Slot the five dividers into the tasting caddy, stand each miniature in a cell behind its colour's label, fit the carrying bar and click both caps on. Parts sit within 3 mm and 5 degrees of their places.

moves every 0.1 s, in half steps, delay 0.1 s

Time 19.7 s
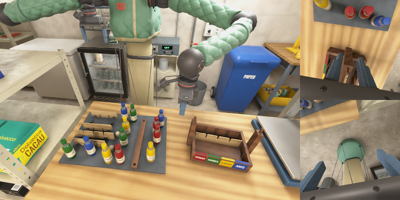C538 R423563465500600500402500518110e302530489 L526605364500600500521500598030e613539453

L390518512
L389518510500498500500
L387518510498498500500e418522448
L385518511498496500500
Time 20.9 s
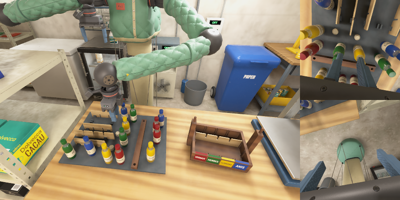C538 R422563465500600500402500518110e302529489 L457619368500600500514500599030e567552430

L401546509498498500500
L406550510498498500500
L420544509499498502500
L442532508e427520497
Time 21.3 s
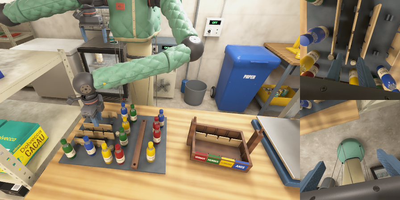C538 R422563465500600500402500518110e302529489 L433630370501600500512500599030e543561428

L466520506500498500500
L486508503
hold
hold
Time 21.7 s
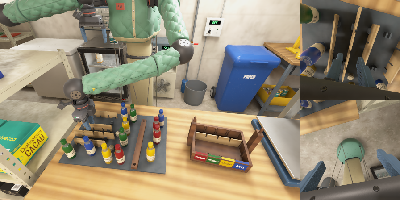C538 R422563465500600500402500518110e302529488 L425635371501600500511499599030e538562427

hold
L502496501
L504496501
L507496502
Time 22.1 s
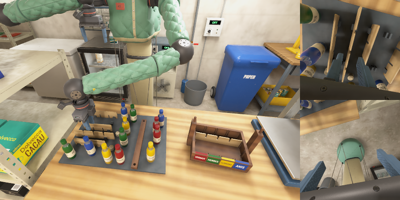C538 R422563465500600500402500518110e302529489 L426635371500600500511500599030e538562427

hold
hold
hold
hold
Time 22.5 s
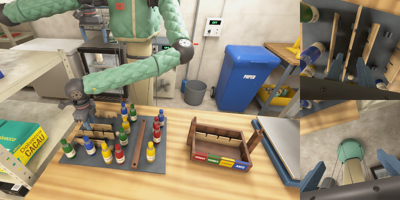C538 R422563465500600500402500518110e302529489 L426635371500600500511500599030e539561427

L500514502
L500532502
L503556503
L502566501
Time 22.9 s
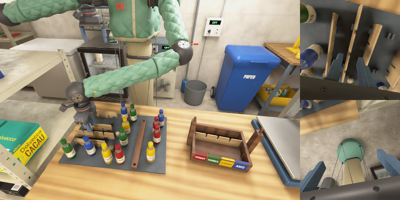C538 R422563465500600500402500518110e302529489 L426642371500600501511499599030e537565429

L502554501
L502532501
L502512501
hold
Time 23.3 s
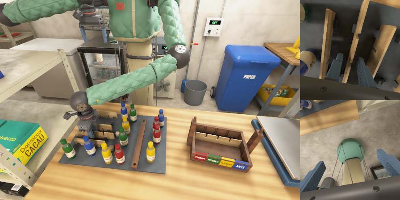C538 R422563465500600500402500518110e302529489 L426651371500600500511499599030e536569430

hold
hold
L500496502498500500470
hold
hold
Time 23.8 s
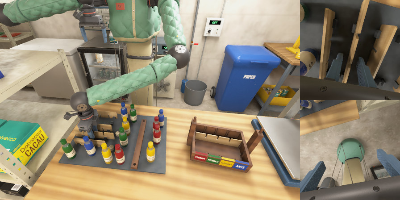C538 R422563465500600500402500518110e302529489 L426651371500600500511500599029e536569430

hold
L502494501
L502478501e486490495
L504456501e491480490
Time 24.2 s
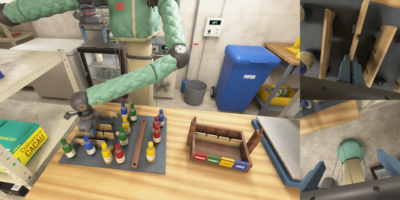C538 R422563465500600500402500518110e302529489 L426650371500600500511500599003e536568430

L506424501e499470486
L510400500e506462484
L523386494e517454484
L535390490e521456487
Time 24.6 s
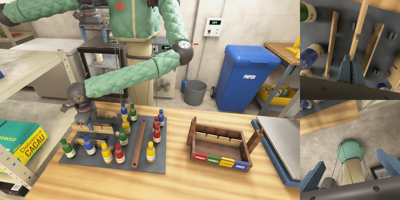C538 R422563465500600500402500518110e302529488 L427633370500600499511501599003e542559427

L555408483502502500500e533458490
L576426476
L595452469500502500500
L605476467500504500500
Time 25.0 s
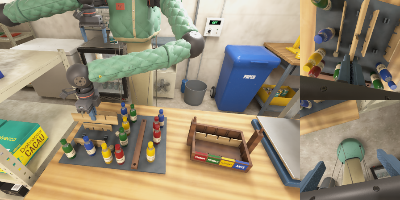C538 R422563465500600500402500518110e302530488 L438616366500600500512500599003e550552426

L608490468
L608490470500502500500e557492515
L608490472500504500500e558490517
L611488474e556488518
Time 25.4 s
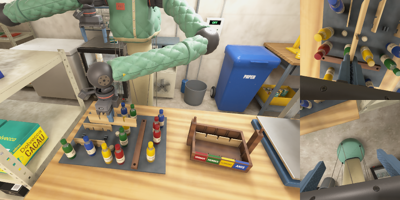C538 R422563465500600500402500518110e302529489 L464613358500600500515500599003e571548431

L611490475500502500500e554488518
L608490478500502500500
L612490479500504500500
L613488481
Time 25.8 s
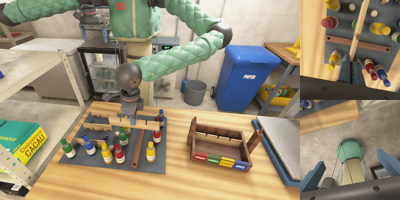C538 R422563465500600500402500518110e302530489 L488611353500600500517500599003e586545437

L611490484500502500500
L608490487500504498500e540488521
L608490489500504498500e540484521
L613488490e540486523
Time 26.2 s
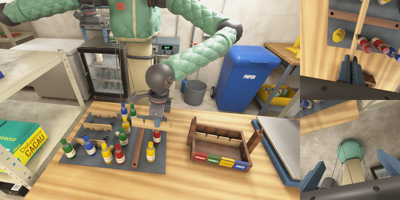C538 R423562465500600500402500518110e302529489 L512610349500600500520500598003e600542444

L609488492500502500500
L610486494500504500500
L610488496
L613490498500502500500
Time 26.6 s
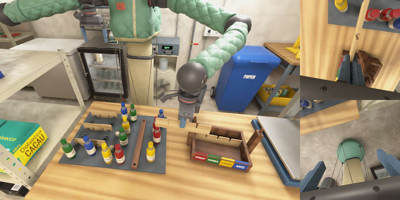C538 R423563465500600500402500518110e302530489 L533608347500600500522500598003e608540450

L609490501500504500500e531488526
L610490503e528486522
L603500502500502498500
L592520505500502498500
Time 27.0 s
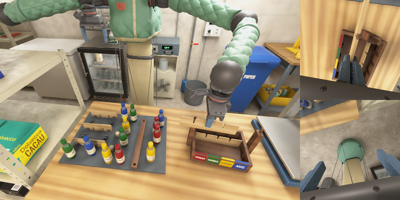C538 R423563465500600500402500518110e301530489 L561607346499600500524500597003e621536460

L575546505500502498500
L559564505
L536558506500502500500
L519532504
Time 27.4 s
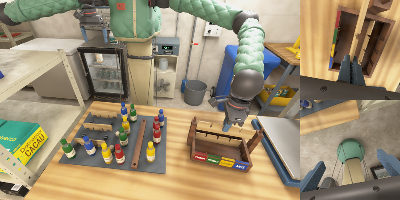C538 R423563465500600500402500518110e301530489 L577618347500600500525500597003e623540464

L509512504
hold
hold
hold
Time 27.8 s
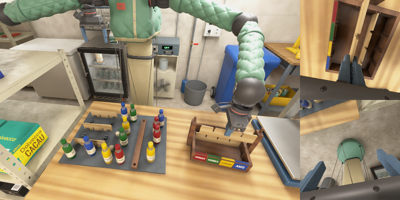C538 R423563465500600500402500518110e301530489 L579622347500600500526500597003e623540464

hold
hold
L496496501
L492496502
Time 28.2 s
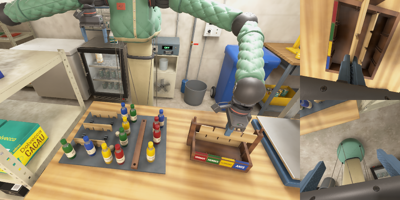C538 R423563465500600500402500518110e301530489 L579622347500600500526500597003e623540464

hold
hold
hold
L499514504497500497500
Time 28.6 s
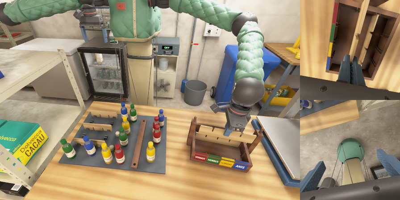C538 R423563465500600500402500518110e301530489 L578622347500600500526500597003e623540464

L497536505496500493500e476516479
L497548503498500492500e472518478
L499550502499500494500
L499542502499500496500
